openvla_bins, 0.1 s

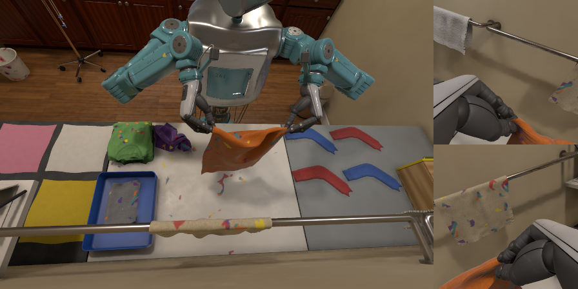R -14 -43 541, 62 67 41, -61 74 -28, 0, tips 14 43 124, 22 50 125, 4 45 124. L 207 -45 562, -69 67 28, -65 -74 15, 0, tips 14 -44 124, 22 -49 125, 4 -43 123. Base. Camera 905, 9 -45 -89

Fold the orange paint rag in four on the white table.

128 128 128 128 128 128 0 128 128 128 128 128 128 128 128 128 128 128 128 128 128 128 0 128 128 128 128 128 128 128 128 128 128 128 128
